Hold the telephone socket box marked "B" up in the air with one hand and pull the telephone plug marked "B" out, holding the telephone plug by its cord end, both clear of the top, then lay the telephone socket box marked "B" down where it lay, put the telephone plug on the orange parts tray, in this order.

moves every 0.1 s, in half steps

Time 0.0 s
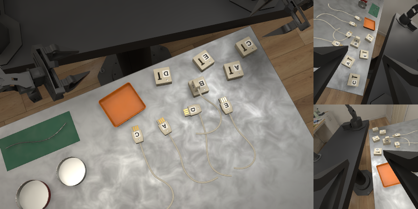C574 R443712341579544543547500412066 L562714367428560465448486584066

R500486500498500496500 L498492499497500500500
L490502497495504496500
L474518494493510489500
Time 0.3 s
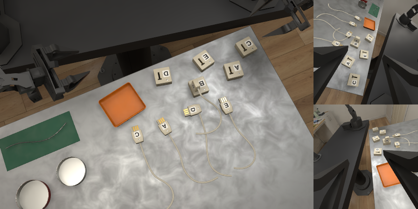C574 R443712341579544543547500412066 L562715367428560465448486584066

L458532492487522474500
L448538488480536458500
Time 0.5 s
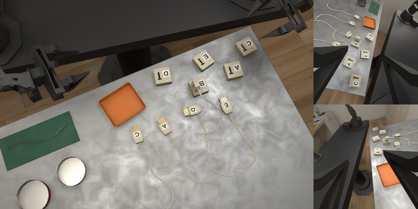C574 R443712341579544543547500412066 L559716367429562467451491587066

L442540486474546446500
L441540483471552438500
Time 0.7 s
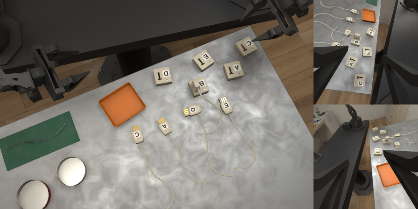C574 R443712341579544543547500412066 L555720367435570471460501592066

L440536479468554435500
L440538479468556435500
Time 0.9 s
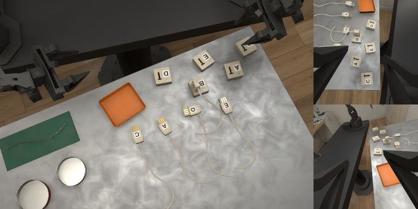C574 R443712341579544543547500412066 L551724366444579474475514596066

L438538478466556437500
L436538477466556437500
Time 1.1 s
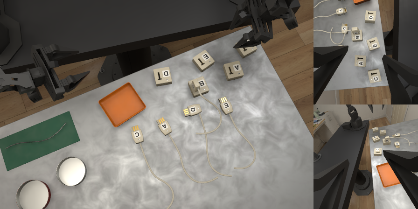C574 R443712341579544543547500412066 L546728365455586476493524597066

L435540476466556437500
L434540477466558437500
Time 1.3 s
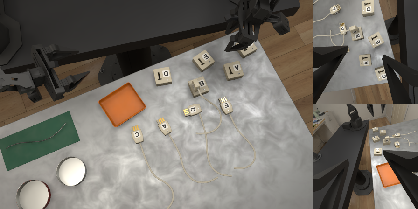C574 R443712341579544543547500412066 L542732364466591475512531594066

L434540477466558437500
L436540477468560438500
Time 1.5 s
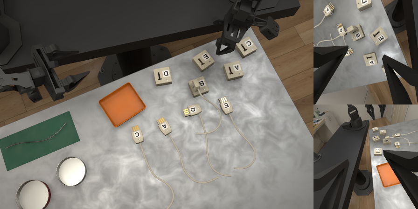C574 R443712341579544543547500412066 L537736362478594472532534588066

L438540475468560438500
L441542475468560438500
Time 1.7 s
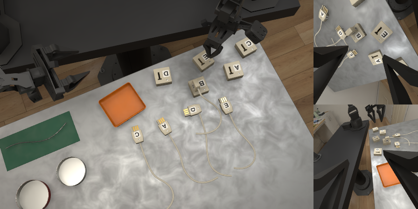C574 R443712341579544543547500412066 L533740361490594467551533579066

L445542476466560437500
L449544477466558437500
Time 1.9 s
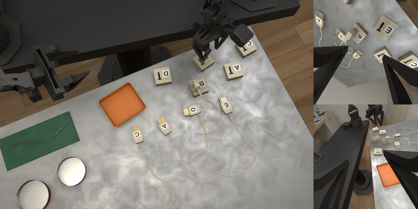C574 R443712341579544543547500412066 L530744360501592461568528568066

L452548474468558438500
L451554471469556439500
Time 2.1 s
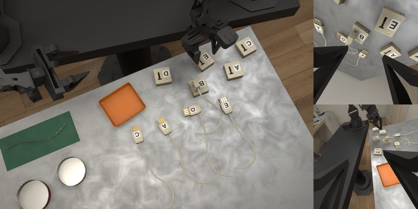C574 R443712341579544543547500412066 L527748358510588453581520555066

L457558468475546451500
L464558468483532471500
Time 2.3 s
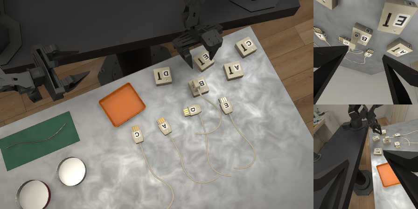C574 R443712341579544543547500412066 L524754357516582445590510542066

L473546473
L481526479
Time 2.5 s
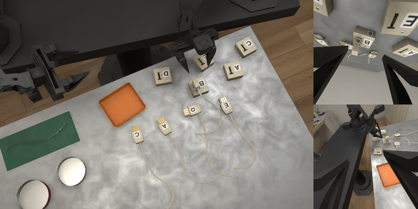C574 R443712341579544543547500412066 L522758355518580442593506536066

hold
hold
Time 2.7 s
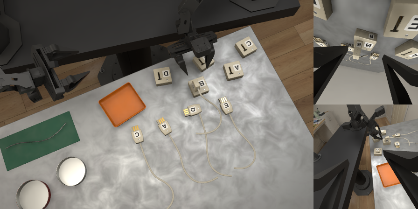C574 R443712341579544543547500412066 L522760354517579442594505535066

L490494490
L490502487
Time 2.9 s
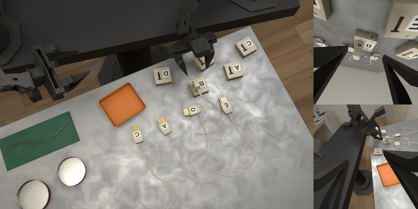C574 R443712341579544543547500412066 L522761354517579442594505535066

L491512482
L491528480500502503500
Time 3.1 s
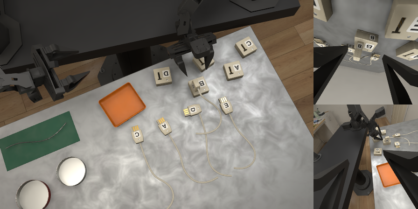C574 R443712341579544543547500412066 L521762354517579442594505535066

L488542477502502504500
L493548471
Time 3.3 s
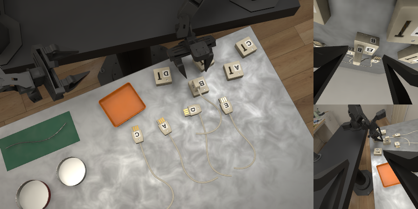C574 R443712341579544543547500412066 L521765353517580442594505534066

L498548465
L502538463
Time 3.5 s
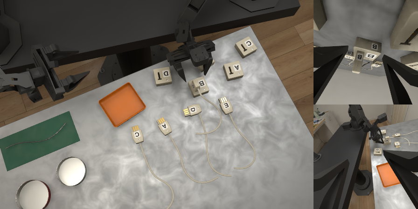C574 R443712341579544543547500412066 L521769351516580443594505534066

L502528466
L499516473
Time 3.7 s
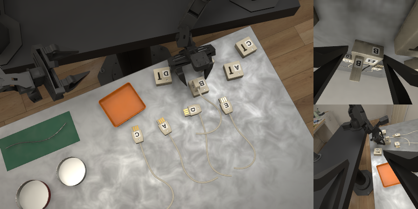C574 R443712341579544543547500412066 L522773349516581443594505534066

hold
hold
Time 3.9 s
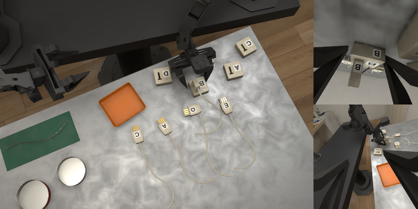C574 R443712341579544543547500412066 L522774348516581443594505534066

hold
L493492489497500503460
